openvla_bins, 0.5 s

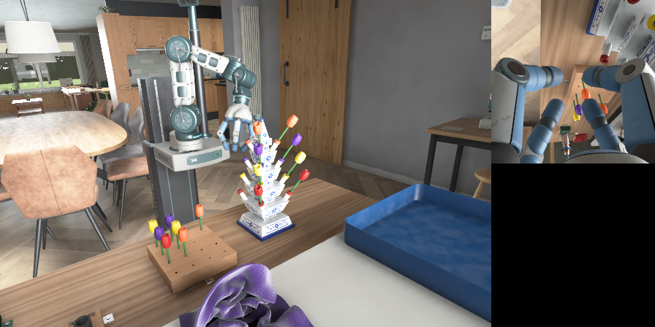R -39 -61 1118, -13 99 -3, 1 -3 -100, 38, tips 0 -28 157, 28 0 157, 0 28 158, -29 0 157. Base. Camera 1306, -5 -94 -32

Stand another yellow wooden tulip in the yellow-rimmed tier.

59 160 71 154 144 128 60 128 128 128 128 128 128 128 128 128 128 128 128 128 128 128
